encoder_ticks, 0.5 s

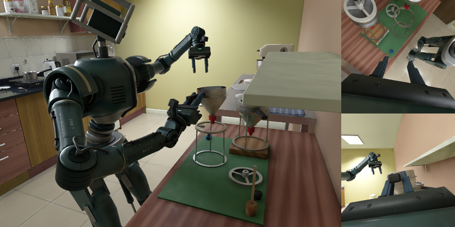R joints 62 42 -85 117 63 31 -4, 408 38 321, 22 86 47, 95 -30 10, 20. L joints 104 98 -66 108 124 -107 -40, 303 415 363, 21 -43 -88, -89 -45 0, 52. Torso joints 407. Base. Camera 669 -773 533, -40 86 -31, 91 41 -3
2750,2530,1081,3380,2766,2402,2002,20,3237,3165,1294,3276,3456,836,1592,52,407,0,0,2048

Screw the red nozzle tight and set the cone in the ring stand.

2693,2458,993,3246,2685,2544,2071,0,3237,3164,1295,3276,3456,836,1592,52,407,0,0,2048
